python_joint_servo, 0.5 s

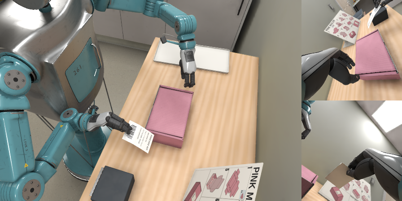R joints 39 52 -101 137 -82 -98 97, 380 -177 164, 93 -1 -37, 37 -3 93, 0, tips 15 41 124, 21 52 125, 4 53 125. L joints 69 39 -58 100 74 -68 -8, 526 119 149, 2 0 -100, -51 86 -1, 30, tips 15 -25 124, 21 -70 125, 4 -69 125. Torso joints 303. Base. Camera 568 -504 848, -17 56 -81, 96 29 0
right.servo_j([0.676, 0.902, -1.764, 2.395, -1.431, -1.703, 1.690])
right.gripper.move(0.000)
right.move_thumb(0.015, 0.041, 0.124)
right.move_index(0.021, 0.052, 0.125)
right.move_middle(0.004, 0.053, 0.125)
left.servo_j([1.207, 0.687, -1.016, 1.747, 1.293, -1.189, -0.133])
left.gripper.move(0.030)
left.move_thumb(0.015, -0.025, 0.124)
left.move_index(0.021, -0.070, 0.125)
left.move_middle(0.004, -0.069, 0.125)
torso.move(0.303)
base.move(0.000, 0.000, 0.000)

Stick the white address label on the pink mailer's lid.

right.servo_j([0.768, 0.508, -1.637, 2.147, -1.243, -1.674, 1.554])
right.move_thumb(0.016, 0.051, 0.120)
right.move_index(0.020, 0.044, 0.122)
right.move_middle(0.005, 0.048, 0.123)
left.servo_j([1.208, 0.688, -1.015, 1.749, 1.294, -1.190, -0.132])
left.move_thumb(0.015, -0.024, 0.124)
